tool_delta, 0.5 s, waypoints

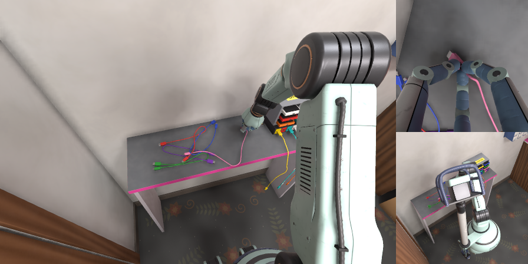R 227 646 565, -8 97 24, 28 26 -93, 2, tips 0 -12 148, 6 4 146, -5 4 146. Base. Head -15 50. Camera 1524, 0 77 64, 100 0 0

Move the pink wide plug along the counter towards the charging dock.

R502506504517501501498t500512494i495494496m511488490 B500500500
